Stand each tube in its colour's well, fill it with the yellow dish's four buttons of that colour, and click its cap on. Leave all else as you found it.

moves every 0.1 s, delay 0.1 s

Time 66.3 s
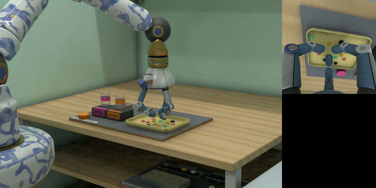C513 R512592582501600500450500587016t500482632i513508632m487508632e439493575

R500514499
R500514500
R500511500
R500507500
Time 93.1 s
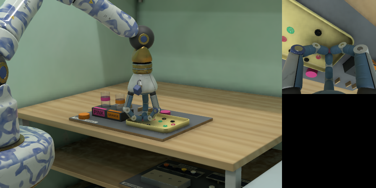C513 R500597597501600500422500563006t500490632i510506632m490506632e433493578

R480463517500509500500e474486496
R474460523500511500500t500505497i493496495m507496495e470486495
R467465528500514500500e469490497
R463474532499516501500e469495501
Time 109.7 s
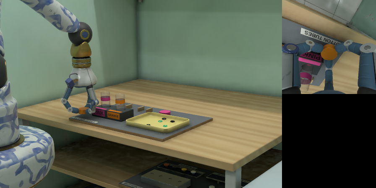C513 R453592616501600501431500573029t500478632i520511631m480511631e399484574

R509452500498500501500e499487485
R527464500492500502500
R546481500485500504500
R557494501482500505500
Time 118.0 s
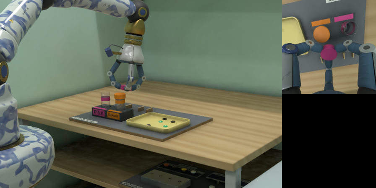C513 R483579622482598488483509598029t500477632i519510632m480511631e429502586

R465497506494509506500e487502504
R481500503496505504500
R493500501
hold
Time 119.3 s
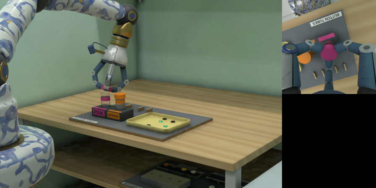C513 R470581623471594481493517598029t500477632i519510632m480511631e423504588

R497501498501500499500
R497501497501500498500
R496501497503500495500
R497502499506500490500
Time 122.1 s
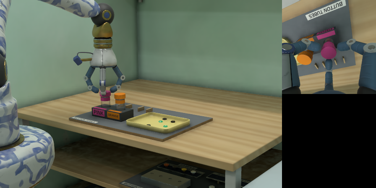C513 R469581623499600498496502600043t500471632i525514632m474515632e404492582

R483462479501500499500e481474473
R482462477501500499500e481473469
R485469480
R490479486
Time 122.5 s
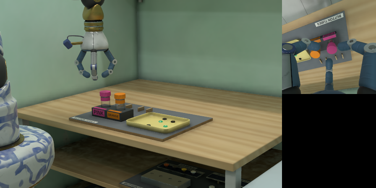C513 R463566615500600501496499600043t500470633i526514632m475515633e397481571

R495490493
R498497498
hold
hold
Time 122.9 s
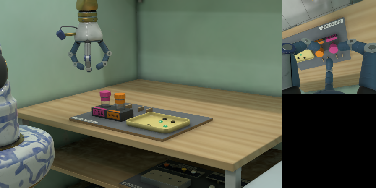C513 R460560611500600501496499600043t500470633i526514632m475515633e395477565

hold
hold
hold
hold
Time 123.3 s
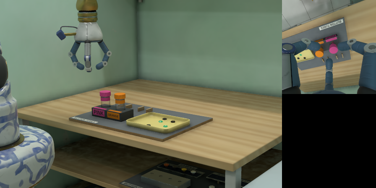C513 R460560611500600500496500600043t500470633i526514632m475515633e395477565

hold
hold
hold
hold
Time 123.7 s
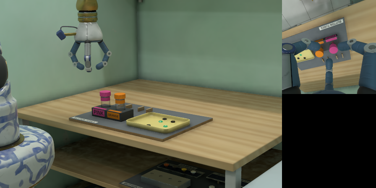C513 R460560611500600500496500600043t500470633i526514632m475515633e395477565

done
